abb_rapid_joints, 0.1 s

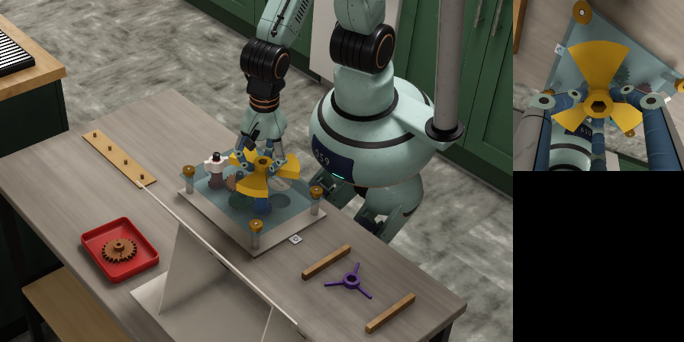R joints -15 2 122 -4 46 106, 340 92 131, -1 0 -100, 2 -100 0, 34, tips 0 -25 146, 22 13 146, -22 12 146. Torso joints 165. Base. Camera 1171 1030 1115, -51 -59 -63, -77 64 2
MoveAbsJ [-14.8,2.1,122.1,-3.7,45.7,105.9], vmax, fine, tool0;
g_MoveTo 34.2;
Set_thumb [0.0,-25.0,146.2];
Set_index [22.0,12.6,145.9];
Set_middle [-21.8,12.3,145.8];
Set_torso [165.2];
Set_base [0.0,0.0,0.0];

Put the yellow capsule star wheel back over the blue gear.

MoveAbsJ [-14.7,3.0,122.8,-3.8,44.1,105.9], vmax, fine, tool0;
g_MoveTo 19.3;
Set_thumb [0.0,-15.1,142.3];
Set_index [10.0,4.8,140.1];
Set_middle [-9.8,5.4,140.7];
Set_base [-0.1,-0.1,0.0];
